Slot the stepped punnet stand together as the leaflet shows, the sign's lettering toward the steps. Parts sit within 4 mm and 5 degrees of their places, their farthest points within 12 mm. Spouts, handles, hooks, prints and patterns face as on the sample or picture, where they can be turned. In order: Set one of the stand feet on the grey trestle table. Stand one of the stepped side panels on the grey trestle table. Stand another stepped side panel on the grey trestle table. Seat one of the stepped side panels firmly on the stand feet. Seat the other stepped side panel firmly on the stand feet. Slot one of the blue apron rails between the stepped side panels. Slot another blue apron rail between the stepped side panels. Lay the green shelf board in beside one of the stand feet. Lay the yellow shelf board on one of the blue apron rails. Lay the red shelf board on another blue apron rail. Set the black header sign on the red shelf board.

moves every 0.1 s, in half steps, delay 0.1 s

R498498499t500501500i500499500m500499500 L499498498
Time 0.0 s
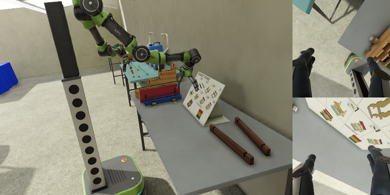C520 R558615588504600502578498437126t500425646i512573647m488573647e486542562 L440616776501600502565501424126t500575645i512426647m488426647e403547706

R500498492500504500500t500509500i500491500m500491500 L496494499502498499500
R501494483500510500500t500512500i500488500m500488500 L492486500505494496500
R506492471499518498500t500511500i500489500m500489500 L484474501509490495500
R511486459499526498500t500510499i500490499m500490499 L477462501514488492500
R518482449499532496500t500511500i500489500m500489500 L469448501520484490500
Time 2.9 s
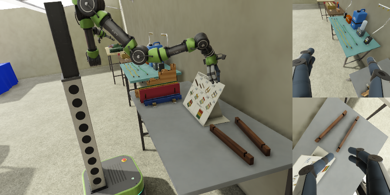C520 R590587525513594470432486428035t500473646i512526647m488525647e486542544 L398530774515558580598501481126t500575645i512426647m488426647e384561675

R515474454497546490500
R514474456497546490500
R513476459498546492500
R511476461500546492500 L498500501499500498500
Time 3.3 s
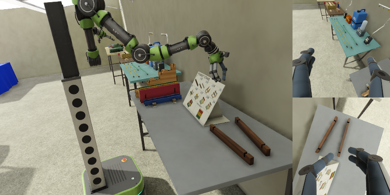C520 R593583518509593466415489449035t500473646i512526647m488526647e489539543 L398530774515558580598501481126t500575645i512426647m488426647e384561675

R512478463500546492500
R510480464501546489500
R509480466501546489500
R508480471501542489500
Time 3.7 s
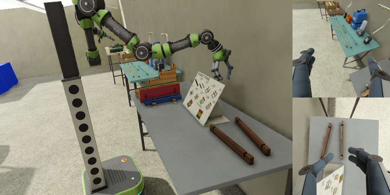C520 R595579512504593464404494474035t500473646i512526647m488526647e492537542 L398530774516558580598500481126t500575645i512426647m488426647e384561675

R505484475502536491500
R503488480502528493500
R502488485503522495500
R499492490503514497500
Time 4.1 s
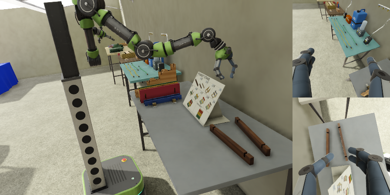C520 R596577508501594465400499494035t500473646i512526647m488526647e494535541 L398530774516558580598500481126t500575645i512426647m488426647e384561675

R498496494501508498500
hold
hold
R498498501
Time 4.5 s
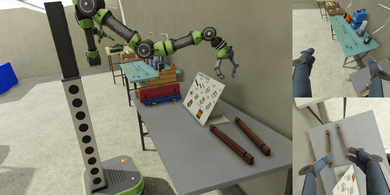C520 R597577507501594466400500499035t500473646i512526647m488526647e494534541 L398530774516558580598500481126t500575645i512426647m488426647e384561675

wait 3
R496496499 L496498499
hold
hold
L496500499
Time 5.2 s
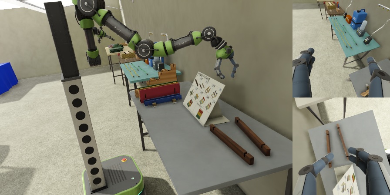C520 R596576507501594466400500498035t500473646i512526647m488526647e494535541 L397530774516558580598500481126t500575645i512426647m488426647e384561675

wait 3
B501500500
B508498500
B519494500
B532490500
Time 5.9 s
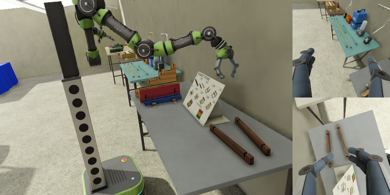C520 R597576507501594466400500498035t500473646i512526647m488526647e497534542 L398530774516558580598500481126t500575645i512426647m488426647e388561676

B542488500
B548486500
B549486500
B544487500
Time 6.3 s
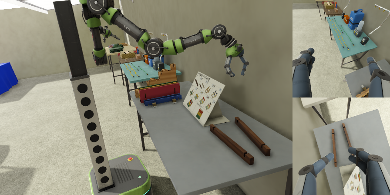C520 R617576508501594466400500498035t500473646i512526647m488526647e517534543 L418530776516558580598500481126t500575645i512426647m488426647e407561677

B536490500
B524493500
B511497500
hold
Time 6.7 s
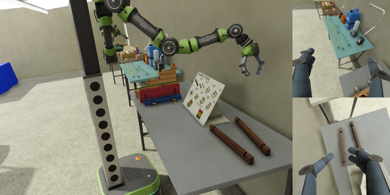C520 R632577509500594466400500498035t500473646i512526647m488526647e528535544 L433530777515558580598500481126t500575645i512426647m488426647e418561678

hold
hold
hold
hold
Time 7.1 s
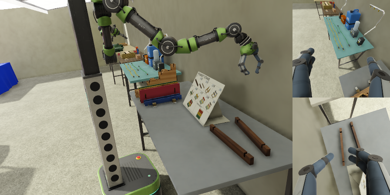C520 R629575509501594466400501498035t500473646i512526647m488526647e528534544 L430530777516558580598500481126t500575645i512426647m488426647e418561678

hold
hold
hold
hold
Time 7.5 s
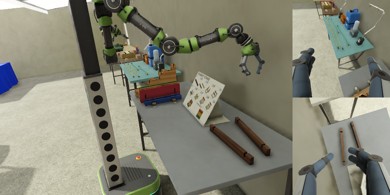C520 R631576510501594466400500498035t500473646i512526647m488526647e528535544 L432530777516558580598500481126t500575645i512426647m488426647e418561678

hold
hold
hold
hold
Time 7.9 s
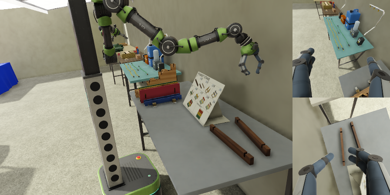C520 R630576509501594466400500498035t500473646i512526647m488526647e528534544 L431530777516558580598500481126t500575645i512426647m488426647e418561678

R498502499 L498502499
R496508499e500510500 L496510499e500510500
R496518499e500520500 L496520499e500522500
R496530499e502532499 L496532499e501534502
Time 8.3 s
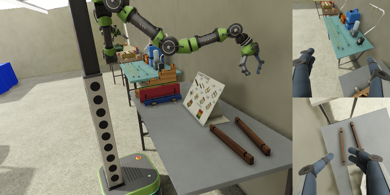C520 R630577509501594466400500498035t500473646i512526647m488526647e528536544 L431531777516558580598500481126t500575645i512426647m488426647e418562678

R498540501e502542499 L498542501e501544502
R500550500e502548499 L498550501e500550500
R500560500e502552499 L498560501e503554495
R498562499e500554500 L498562499e502556491
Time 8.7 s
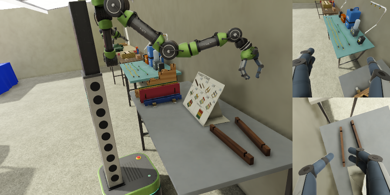C520 R630586510501594466400500498035t500473646i512526647m488526647e528543544 L431540777516558580598500481126t500575645i512426647m488426647e418569678

R498560499e500554500 L498562499e502556493
R496556499e500554500 L496558499e501556498
R498552499e502554499 L496554499e500554500
R498552501e502552499 L498554501e500554500
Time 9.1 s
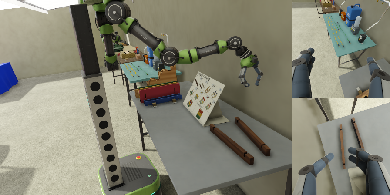C520 R630596509501594466400500498035t500473646i512526647m488526647e528553544 L431550777516558580598500481126t500575645i512426647m488426647e419579677

R498552501e502552499 L498554501e502554499
R498552501e502552499 L498552501e500554500
R498550499e502552499 L498550499e501554502
R498552499e502552499 L498552499e500554500
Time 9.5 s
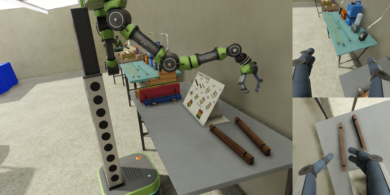C520 R630605510501594466400500498035t500473646i512526647m488526647e528562544 L431559777516558580598500481126t500575645i512426647m488426647e419588677

R498550499e502552499 L498552499e500554500
R498550501e502552499 L498552501e501554502
R498552501e502552499 L498554501e500554500
R498552501e502552499 L498554501e500554500
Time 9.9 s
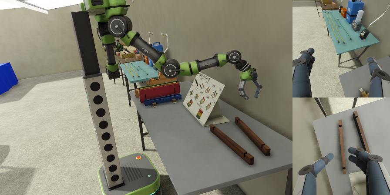C520 R630613509501594466400500498035t500473646i512526647m488526647e528570544 L431566777516558580598500481126t500575645i512426647m488426647e419597677

R498550501e502552499 L498552499e500554500
R498552499e502552499 L498552499e500554500
R498550499e502552499 L496552499e501554502
R498552499e502554499 L496554501e500554500
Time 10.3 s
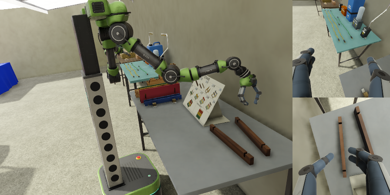C520 R630621509501594466400500498035t500473646i512526647m488526647e528579544 L431575777516558580598500481126t500575645i512426647m488426647e419605677

R498552501e502554499 L498554501e500554500
R498552501e502554499 L498554501e500554500
R498552501e502554499 L498552499e500554500
R498554499e502554499 L498554499e500554500
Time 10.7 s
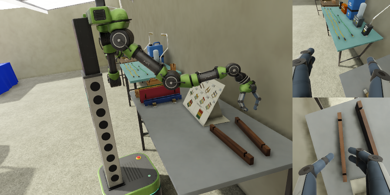C520 R630632509501594466400500498035t500473646i512526647m488526647e528588544 L431586777516558580598500481126t500575645i512426647m488426647e419614677

R498552499e502554499 L498554499e500554500
R498554499e502554499 L498556501e500554500
R498552501e502554499 L498554501e500554500
R498552501e502552499 L498552501e501554502
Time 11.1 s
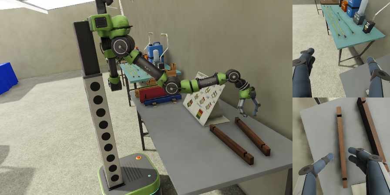C520 R630640509501594466400500498035t500473646i512526647m488526647e528597544 L431594777516558580598500481126t500575645i512426647m488426647e419624677

R498548501e502552499 L498550499e499554502
R498544501e502552499 L498544499e498552507
R498534501e502548499 L498536499e499548511
R498524501e502534499 L498526501e498534509
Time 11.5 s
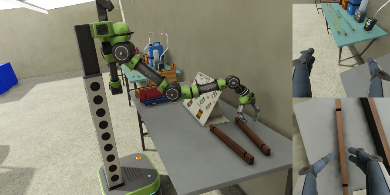C520 R630648509501594466400500498035t500473646i512526647m488526647e528606544 L431602777516558580598500481126t500575645i512426647m488426647e418632678

R498514499e502518499 Le499520504
R498506499
L498502499
hold
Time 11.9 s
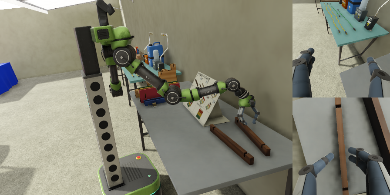C520 R630650509501594466400500498035t500473646i512526647m488526647e528609544 L431604777516558580598500481126t500575645i512426647m488426647e418635678

hold
R499512496
R498524492
R498538488
R498544486
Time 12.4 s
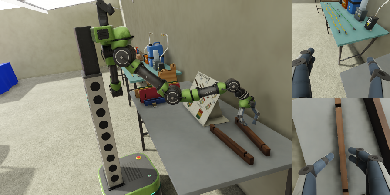C520 R630653509501594466400500498035t500473646i512526647m488526647e528609544 L431604777516558580598500481126t500575645i512426647m488426647e418635678

R497548484
R500546485
R498542488
R499534490
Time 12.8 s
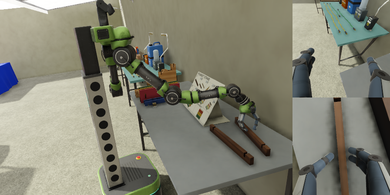C520 R630661506500594466400500498035t500473646i512526647m488526647e528608543 L431604777516558580598500481126t500575645i512426647m488426647e418635678

hold
R499508496
hold
hold
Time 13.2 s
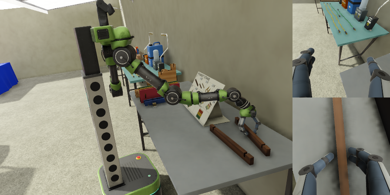C520 R630664505501594466400500498035t500473646i512526647m488526647e528608542 L431604777516558580598500481126t500575645i512426647m488426647e418635678

hold
Rt500505500i500495500m500495500
hold
Rt500505500i500494500m500494500
Rt500505500i500494500m500494500
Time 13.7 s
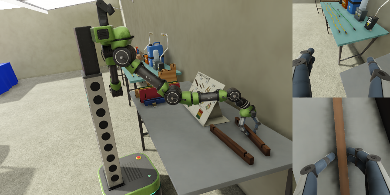C520 R630664505501594466400500498026t500477646i512521647m488521647e528608542 L431604777516558580598500481126t500575645i512426647m488426647e418635678

Rt500505500i500494500m500494500
Rt500505500i500494500m500494500
Rt500505500i500494500m500494500
Rt500501499i500498499m500498499
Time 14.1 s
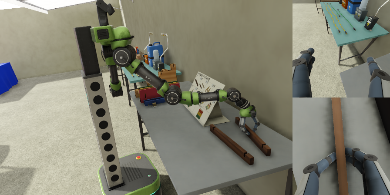C520 R630664505501594466400500498017t500482646i512516648m488516648e528608542 L431604777516558580598500481126t500575645i512426647m488426647e418635678

Rt500513495i500490496m500491496
R498500499t500524488i500482492m500482492
Rt500531483i500476489m500476489
Rt500529484
Ri500476488
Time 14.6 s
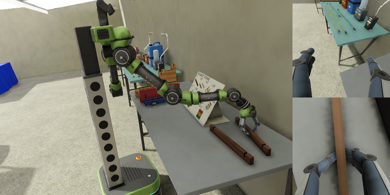C520 R630664505501594466400500498013t500484644i512515647m488515646e528608542 L431604777516558580598500481126t500575645i512426647m488426647e418635678

Rm500476488
hold
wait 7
R498492501
R498480501
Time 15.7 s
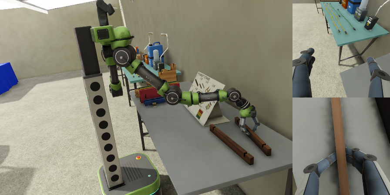C520 R630664505501594466400500498013t500484644i512515646m488515646e528608542 L431604777516558580598500481126t500575645i512426647m488426647e418635678

R498472501
R498468501
R498472501
hold
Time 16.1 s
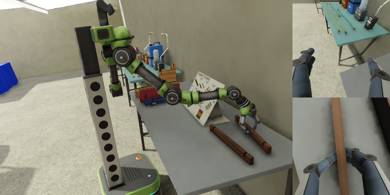C520 R630660505501594466400500498013t500484644i512515646m488515646e528608542 L431604777516558580598500481126t500575645i512426647m488426647e418635678

hold
hold
hold
R496478499
R491460498
